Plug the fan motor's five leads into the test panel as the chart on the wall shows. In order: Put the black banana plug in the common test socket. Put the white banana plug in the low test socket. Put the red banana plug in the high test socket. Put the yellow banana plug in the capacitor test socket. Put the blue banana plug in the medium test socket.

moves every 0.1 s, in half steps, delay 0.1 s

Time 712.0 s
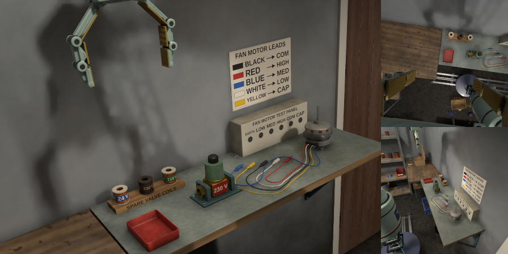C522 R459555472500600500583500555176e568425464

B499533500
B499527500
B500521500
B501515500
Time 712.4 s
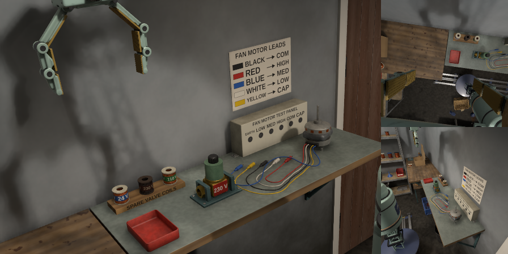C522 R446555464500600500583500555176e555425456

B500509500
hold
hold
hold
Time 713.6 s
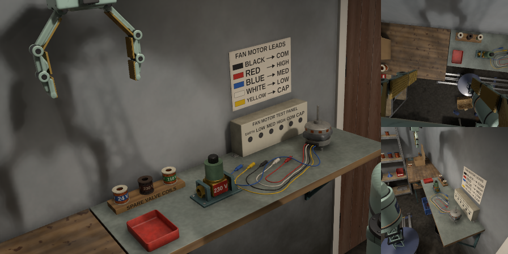C522 R444557466498600495585504552162e552424455

R540542587475526519460
R542544587479528520460
R547546589481532518460
R552550596485536519460
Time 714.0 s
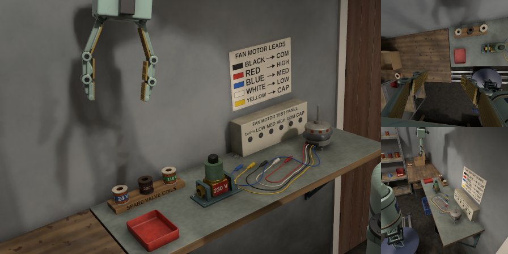C522 R453567484481596479592525532104e561422467

R560554598491538521460
R568556598498542518460
R573560601503544515460
R576560597510544509468
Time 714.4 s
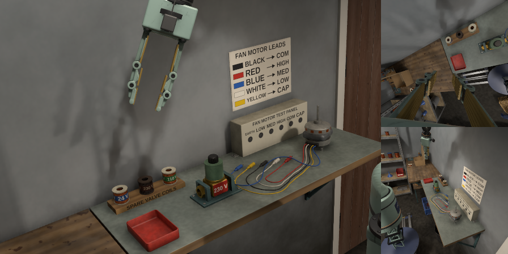C522 R466579506460589480591541501047e570420477

R581558592516542504500
R583558585519540496500
R584560581521538490500
R591562578520536484500
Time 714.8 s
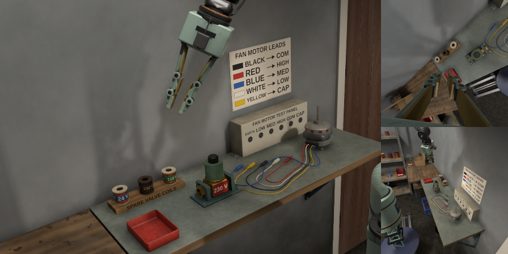C522 R484591526453588500586546477022e576420482

R600566576521534478500
R602568573523532472500
R607570570524532468500
R610572564524532467500
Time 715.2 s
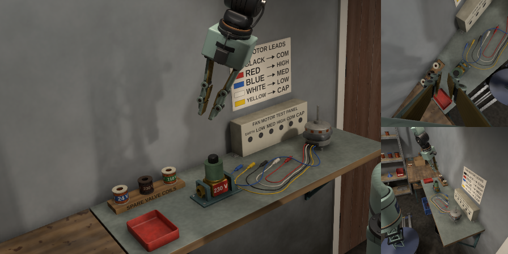C522 R505603543469592522584538462022e575421486

R612574558523530464500
R606566549519526461500
R597556541516524458500
R590552535512524458500
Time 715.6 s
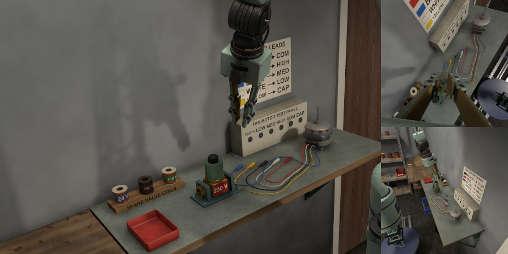C522 R530617556497593537583524449022e565427495

R584548529507522459500
R571540522505518462500
R546526513502514472500
R523514505502510482500
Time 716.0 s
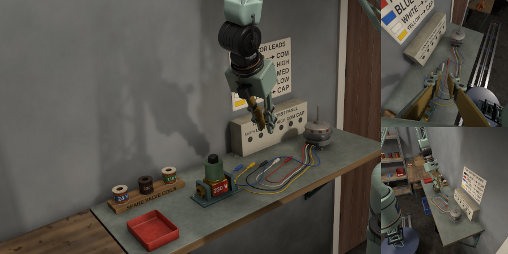C522 R547626561526589538578504438022e551437507

R507506504502504490500
hold
hold
hold
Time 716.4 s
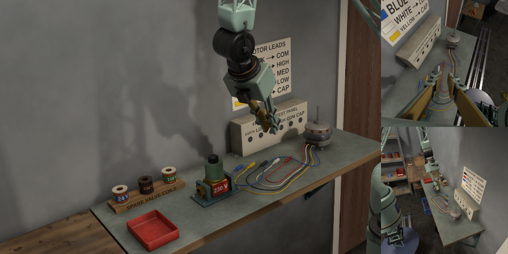C522 R549627562532587538576500435022e546440509

hold
R492508508498500502500
R484518517497500503500
R471538530495500505500
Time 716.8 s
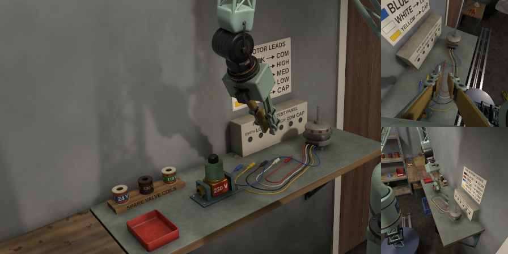C522 R548629563532587537576500435022e546441510

R460554540494502507500
R460570542494502507500
R465578535494500507500
R476572523494498507500
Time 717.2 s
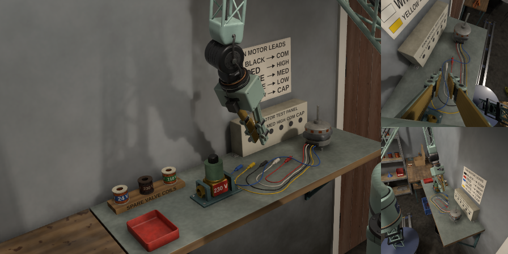C522 R540642571530590532575499434022e539450520

R487560513496500507500
R495540505498500508500
R496526501
hold
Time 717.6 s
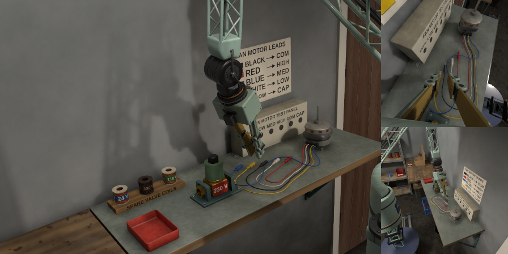C522 R538654574527592529575499434022e534460530

R500502500
hold
R500500500
R500502500500500500497
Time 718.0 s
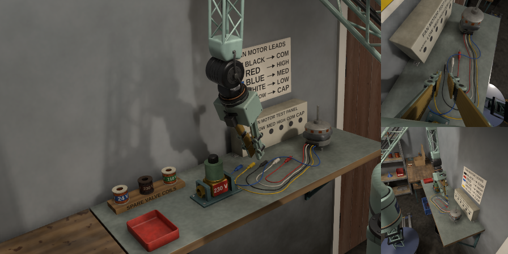C522 R538654574526592530575500434022e533461531

R500510498
R500520498500498500500
R500530498
R502536498500498500500
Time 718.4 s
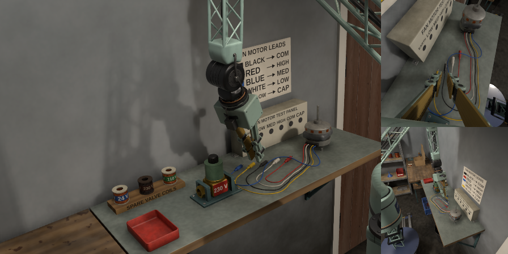C522 R538658573526592530576500435019e532463532

R500538498
R500534500
R500522500
R500514500
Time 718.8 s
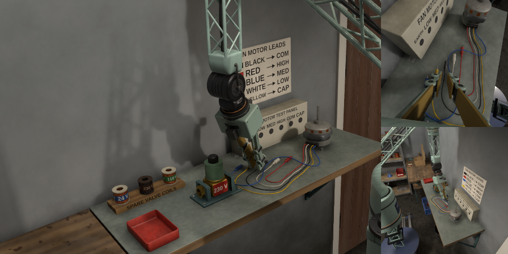C522 R538665573526592530576500435019e528470537

hold
hold
hold
R505500507
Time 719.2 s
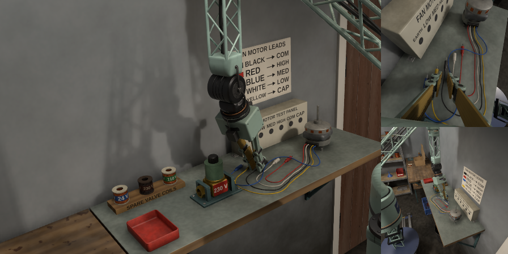C522 R538666573526592530576500435019e527471537

R509500514
R516500520
R517500522
R519500525
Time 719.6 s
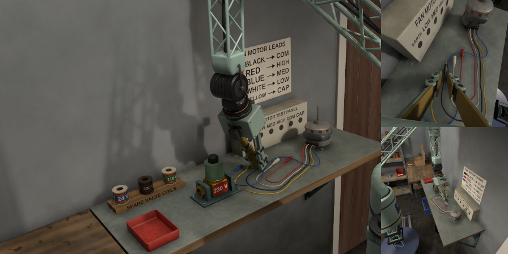C522 R541666576525592530576500435019e529471539

R521500525500500500500
R519500523
R514500518
R505502507
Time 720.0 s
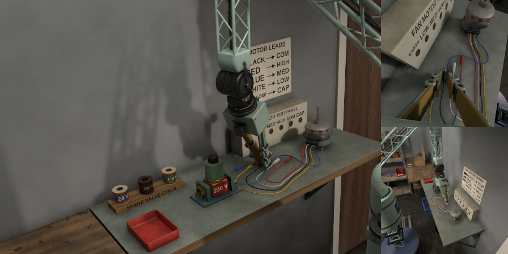C522 R545666581525592529576500435019e534471544

R497502497
hold
R497504497
R498504498
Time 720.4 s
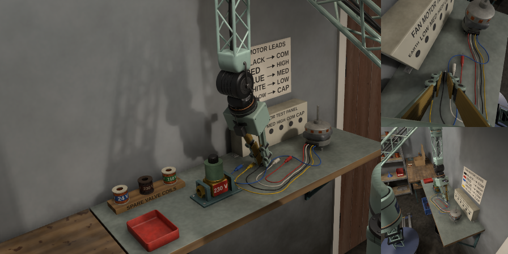C522 R545666581525592530576500435019e534471544

hold
hold
R498502498500500500491
R498502498500500500491
R500502500500500500483
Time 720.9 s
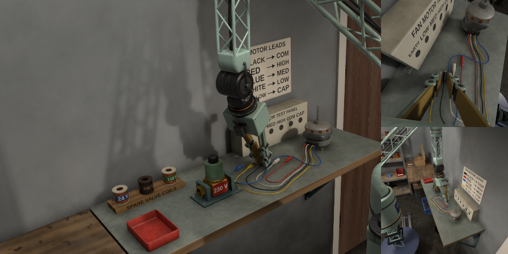C522 R545666581525592530576500435017e533472544

hold
hold
hold
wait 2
R500492500500498500500
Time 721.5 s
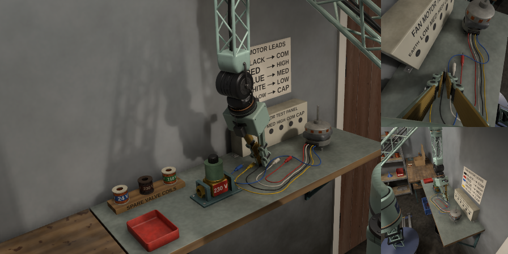C522 R545666581525592530576500435010e533472544

R502482500500494500500
R505464505502480498500
R509452514505464497500
R518446520505456497500
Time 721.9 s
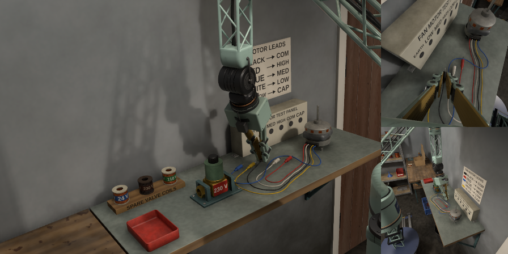C522 R545661582523591534583500444010e536468542

R524448530507452497500
R530456540507454497500
R533462544504456499500
R536472547502456498500
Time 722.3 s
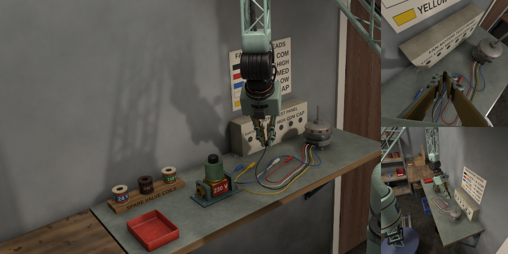C522 R551650589510590543597500477010e548458540

R540478550502456500500
R542486551502458502500
R544490549500460502500
R544496549498462502500
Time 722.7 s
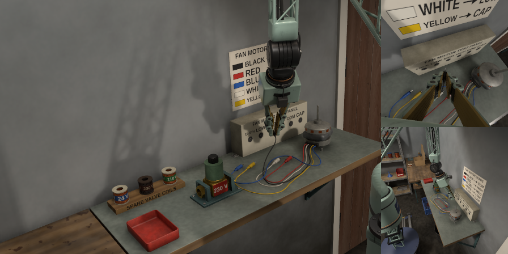C522 R560646600496589545600500509010e567454547

R545500547496464499500
R543502547498466500500
R541506544498470500500
R542510540498472500500
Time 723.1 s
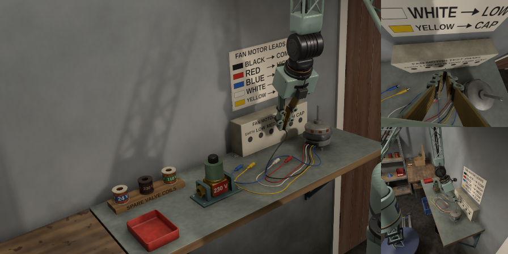C522 R569646610485591540593500535010e586453554

R543512538496474499500
R543514538498478500500
R546516539498482498500
R543516536500488498500
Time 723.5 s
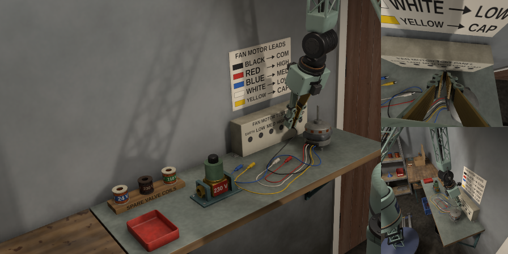C522 R579649619479592534585501552010e600457560

R536514529500494498500
R528512523
R519506515
R508504508
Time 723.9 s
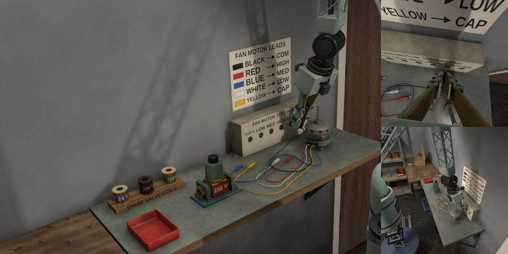C522 R587652625478592532583500556010e608461565

hold
hold
R500498500
hold
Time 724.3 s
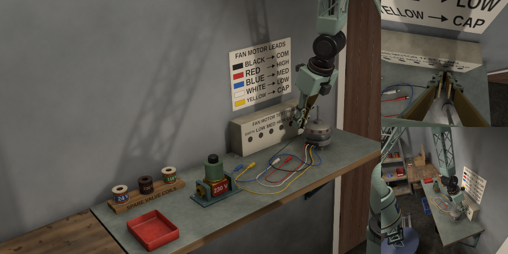C522 R587653625478592533583500555010e608461566

hold
R497500505
R493500511
R491502512
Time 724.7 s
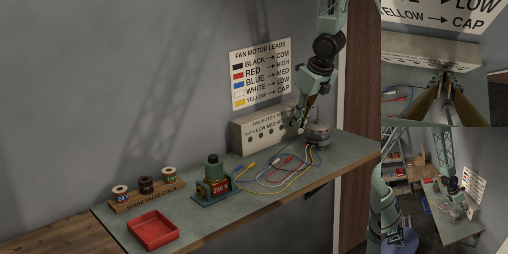C522 R587652626478592533583500555010e608461566

R491500512
R491500514
R490500516
R490498518
